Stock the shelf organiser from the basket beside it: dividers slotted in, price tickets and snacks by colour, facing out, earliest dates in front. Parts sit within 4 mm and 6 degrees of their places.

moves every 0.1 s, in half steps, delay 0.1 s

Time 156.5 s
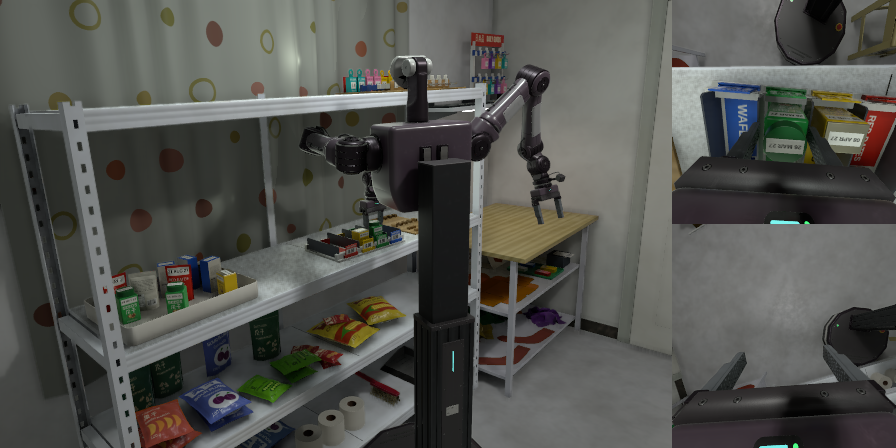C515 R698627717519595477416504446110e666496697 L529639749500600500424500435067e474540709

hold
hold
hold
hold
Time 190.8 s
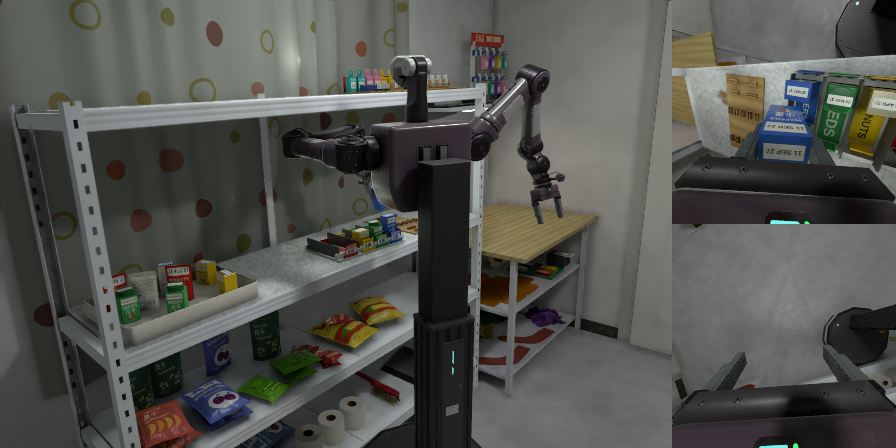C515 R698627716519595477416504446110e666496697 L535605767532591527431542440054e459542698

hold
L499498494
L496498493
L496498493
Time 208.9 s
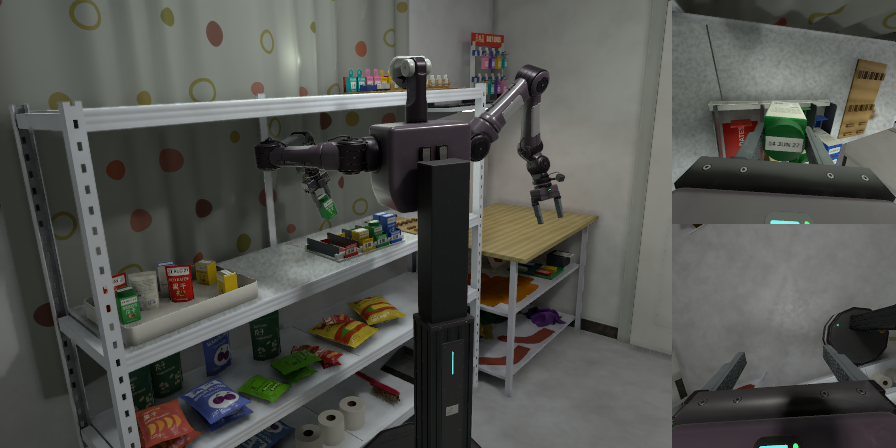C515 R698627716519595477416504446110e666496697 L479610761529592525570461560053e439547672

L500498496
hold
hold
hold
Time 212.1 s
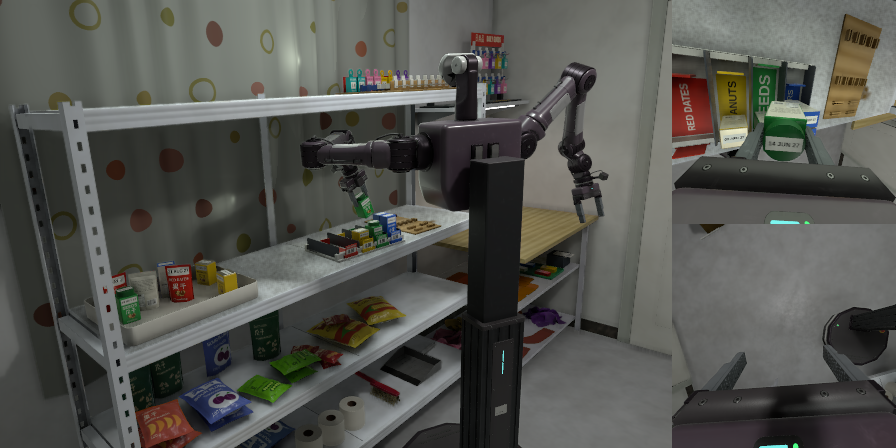C515 R737627715519595477417504445110e705496695 L518610758529592525570461560053e477547669

hold
hold
L498506497499500503500
L498516497494500506500
L499530498490500510500e514494533
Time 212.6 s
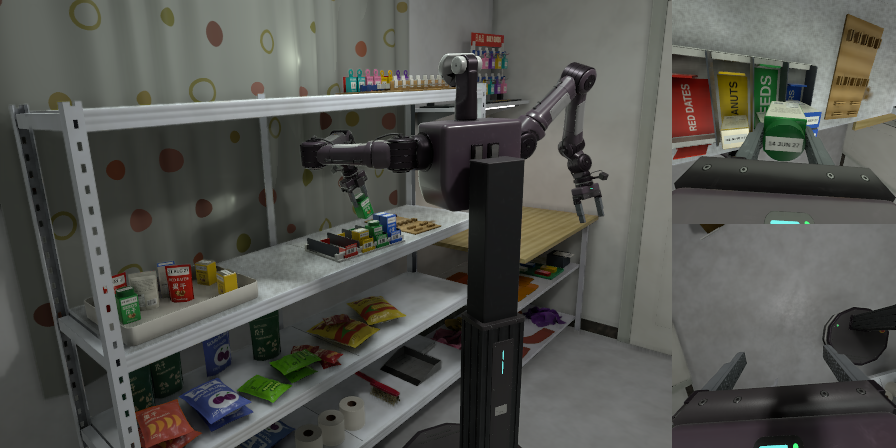C515 R736627715519595477417504445110e705496695 L517612758528593524570463561053e478547669

L503544501488500516500e519486542
L504552502487500517500e526494550
Re502500503 L505556501485500518500e535494556
L507558500485500518500e537490560
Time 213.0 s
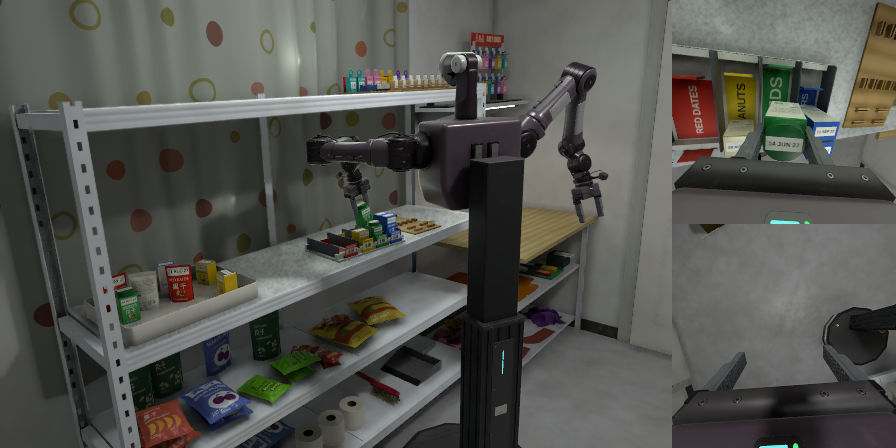C515 R736627715519595477417504445110e705496696 L518622758517597515574478564053e482546677

Re499502498 L505554501485500518500e542498557
L503544501488500516500
L501534497491500512500
L502520499493500508500
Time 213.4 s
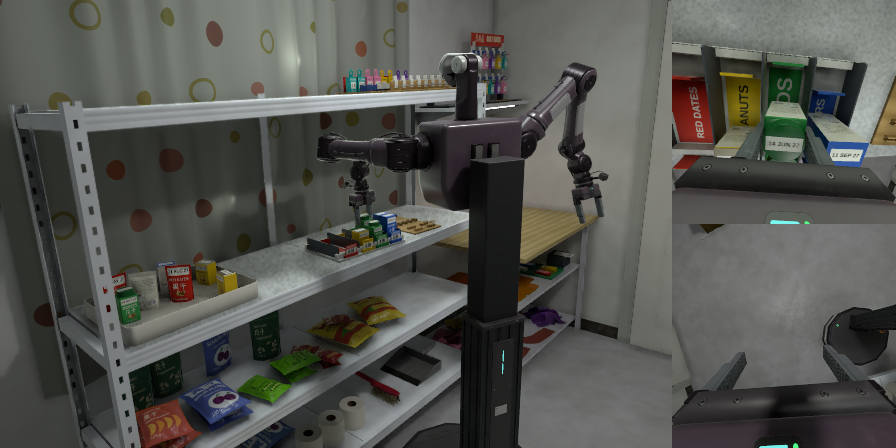C515 R737627715519595477417504445110e705496695 L520633760504600504576494565053e490546689

Re501502502 L501518497496500505500e523498524
L499514498498500504500e514492517
L499510498e515494514
Re500502504 L500506496498500501500
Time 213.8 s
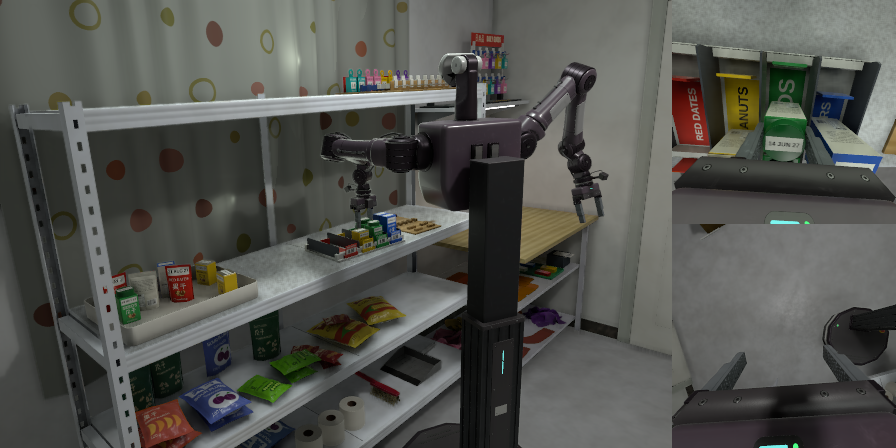C515 R736627715519595477417504445110e705496695 L520638760500600501576500565053e494546693

Le506500506
hold
hold
L498502497500500500514
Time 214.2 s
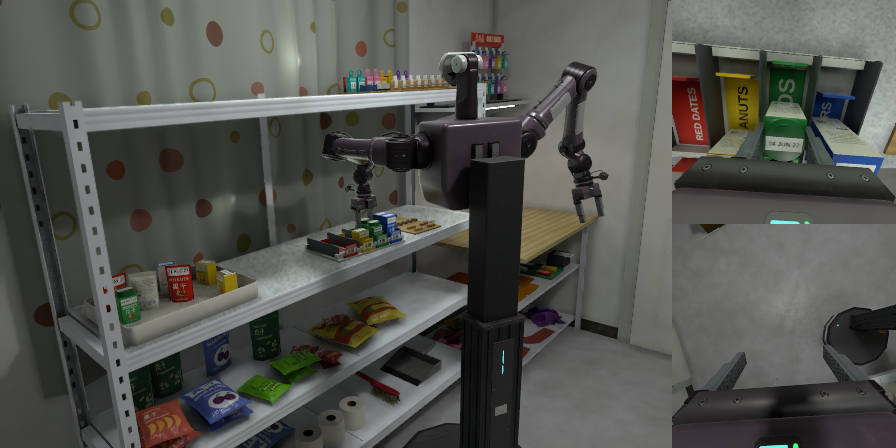C515 R737627715519595477417504445110e705496696 L520638760500600500576500565053e495545694

hold
hold
hold
hold
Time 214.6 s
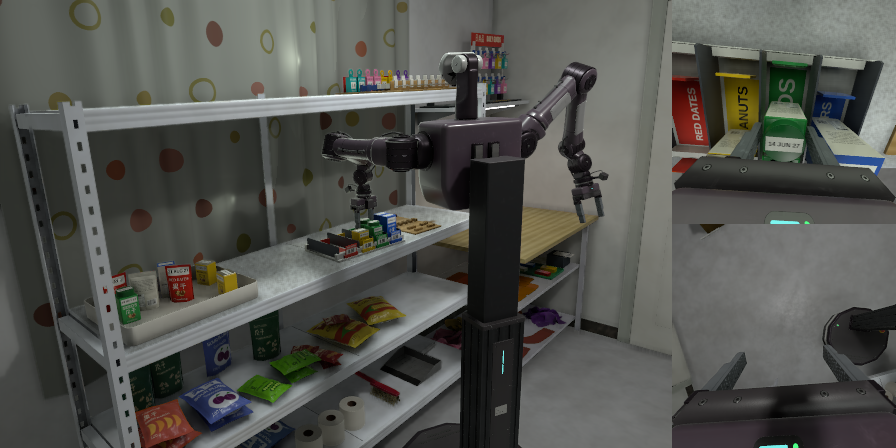C515 R737627715519595477417504445110e705496696 L520638760500600500576500565067e495545694

hold
hold
hold
hold
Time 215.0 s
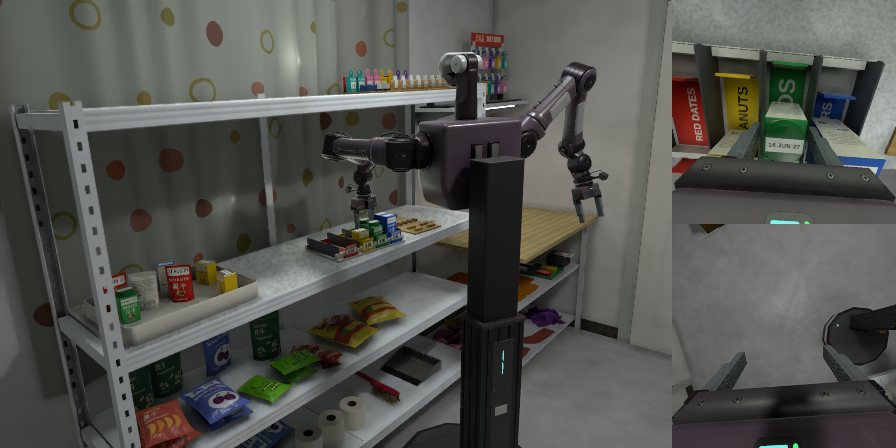C515 R736627715519595477417504445110e705496696 L520638760500600500576500565067e495545694

L501490497502500496500
L499478498506500494500
L498464497510500490500
L497450495515500482500
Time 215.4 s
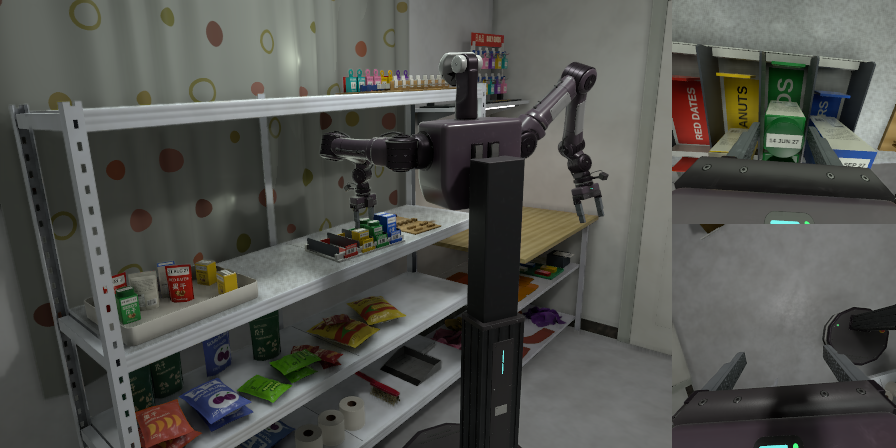C515 R737627715519595477417504445110e705496696 L520635760503600503576496565067e493544692

L490442487519502477500
L483442475520506479500
L466454453517514486500
L450470434515522494500
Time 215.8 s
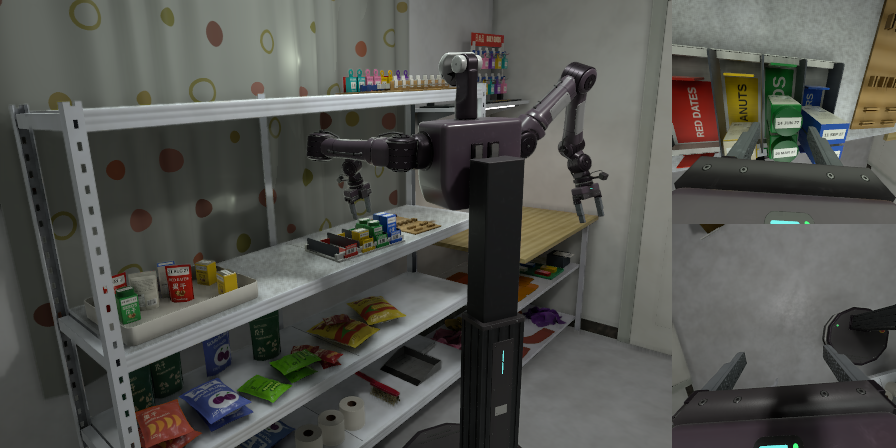C515 R736627715519595477417504445110e705496696 L517623756518597517576476560067e482543678

L441486421515524505500e464490401
L436494417512524516500e473490405
L435498415510524522500
L436500417510524525500
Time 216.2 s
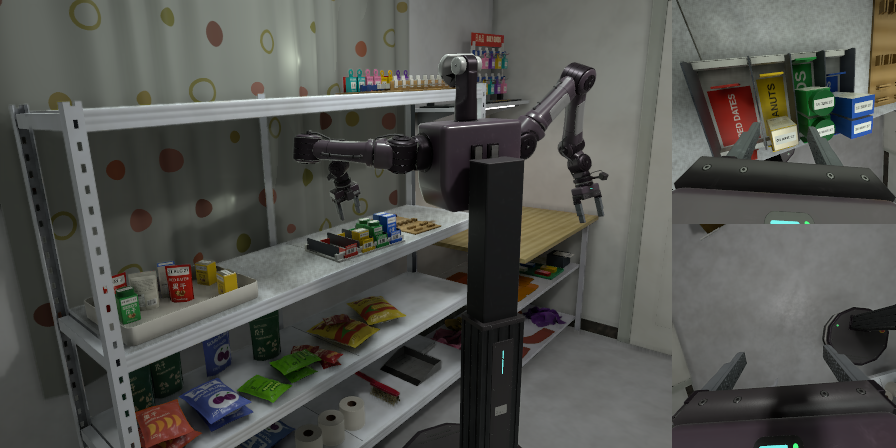C515 R736627715519595477417504445110e705496695 L504620739515596523587476543067e473541655

L435500415508524521500
L435500415504526519500
L434500413503526517500
L435500415502526515500
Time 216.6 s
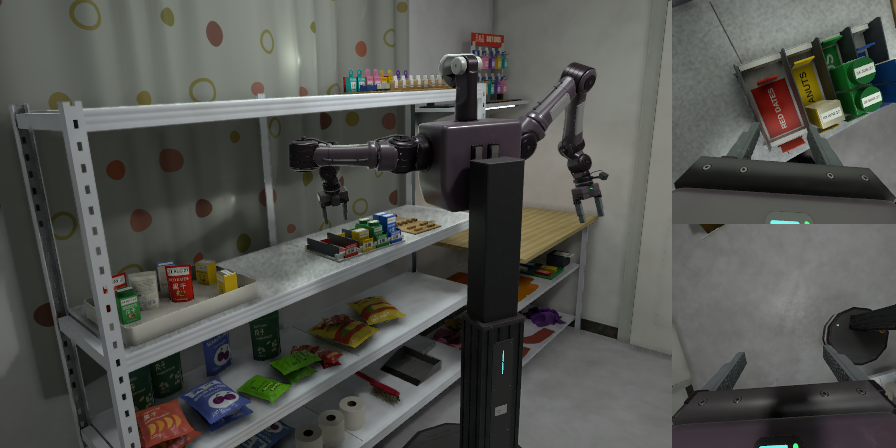C515 R736627715519595477417504445110e705496695 L489620721505596527597489524067e472544633

L434500413500526516500
L435500415500526516500
L435500415499526514500
L435500415497528515500
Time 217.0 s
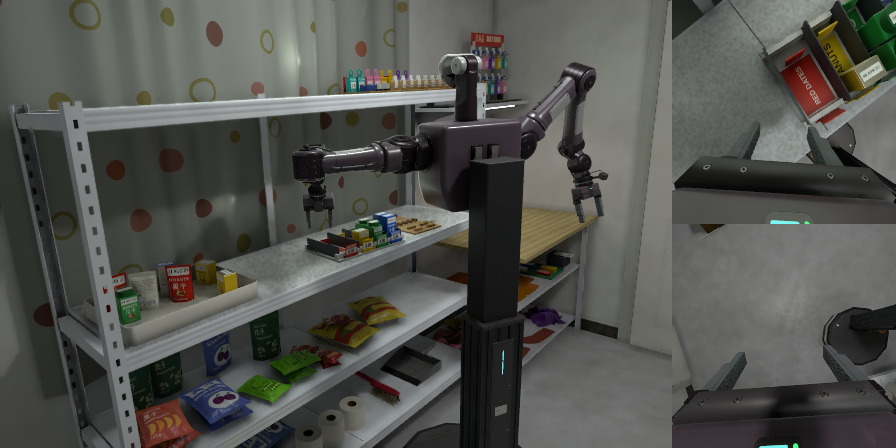C515 R736627715519595477417504445110e705496695 L475620702499596527600500504067e477549612

L435500415497528518500
L435500415497526518500e536500442
L435500415496526516500e535484448
L435498415496526516500e535478452
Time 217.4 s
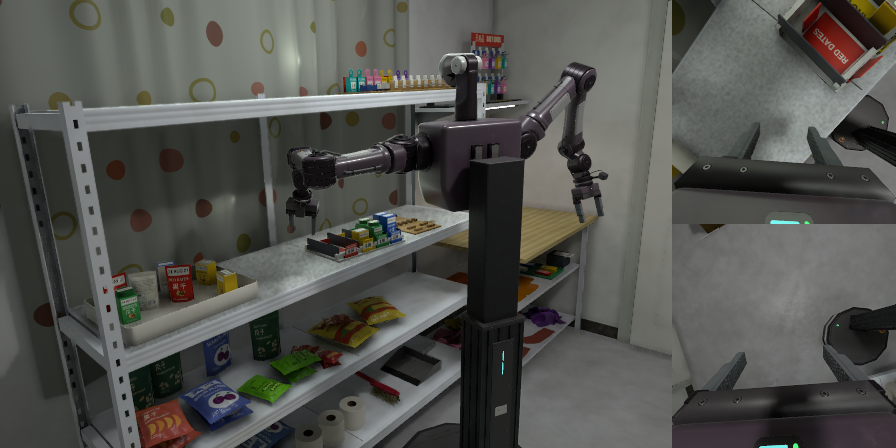C515 R736627715519595477417504445110e705496695 L460620683492596526598512483067e485551597

L434498413493526516500
L435498415491526517500
L435500415491526517500
L434500413490526515500
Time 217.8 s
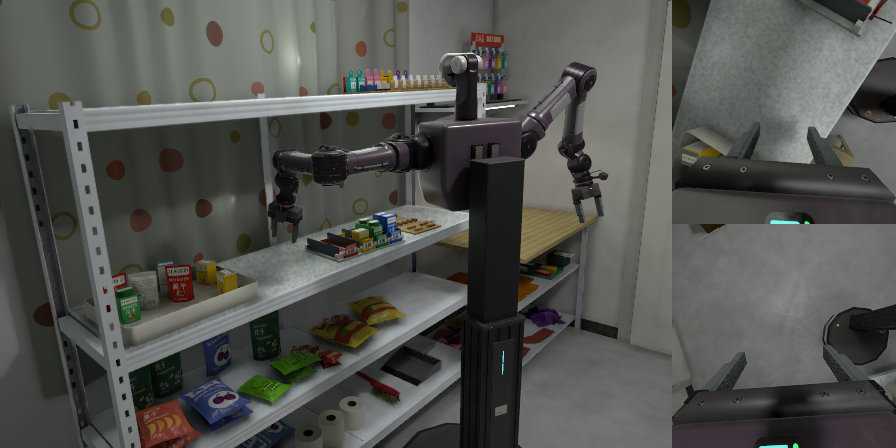C515 R736627715519595477417504445110e705496696 L445620664486596523590522463067e493547587

L435498415489528513500
L437498414489528513500e513496490
L437500414488526511500
L435502415485526511500
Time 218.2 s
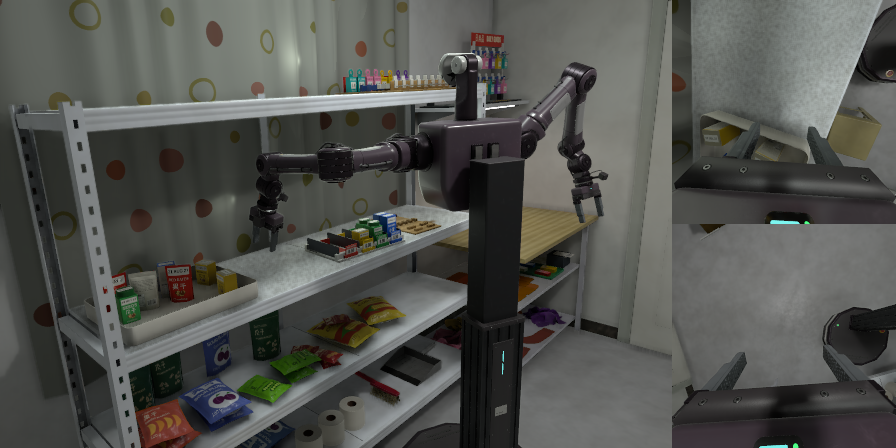C515 R736627715519595477417504445110e705496696 L430620645481596519578527443067e497545583

L436508417483526507500
R502500499 L444518426485524502500
L460534447484516493500
L476546470484510484500
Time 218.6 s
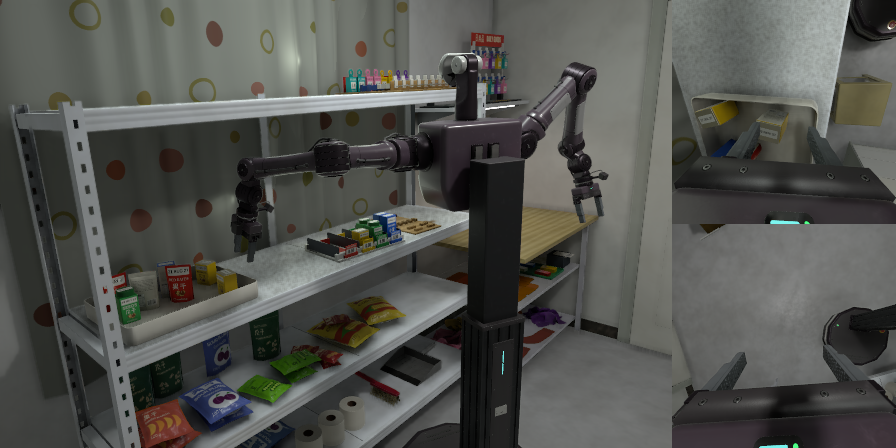C515 R736627715519595477417504445110e705496696 L417624628481598511565521427067e495541586

L490540487487504485500
L500526496492502491500
L503510498
hold
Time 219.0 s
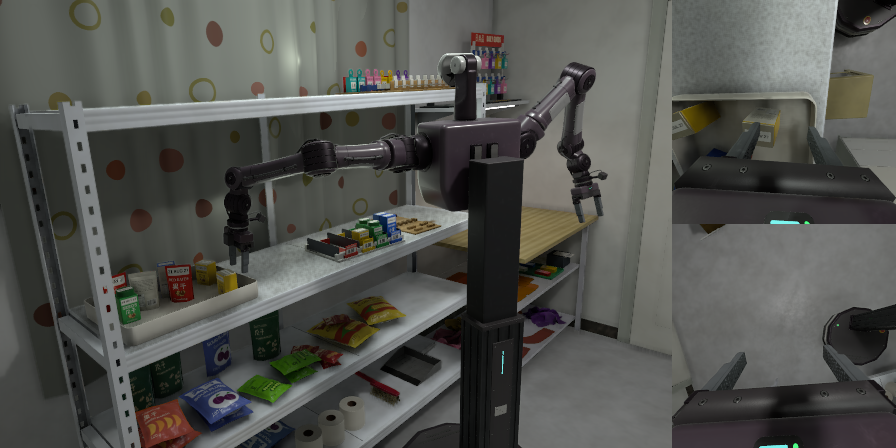C515 R736627715520595477417504445110e705496696 L414632626491600504564509423067e486542595

hold
L502498499
hold
L498500501
